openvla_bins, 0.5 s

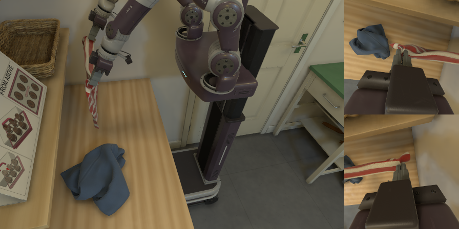R -386 -374 1108, -55 66 51, -24 -71 66, 2. L -301 -128 882, -54 67 51, -25 -71 66, 8. Base. Camera 1755, 7 -69 -72

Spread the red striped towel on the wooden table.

128 128 128 128 128 128 13 128 128 128 128 128 128 21 128 128 128
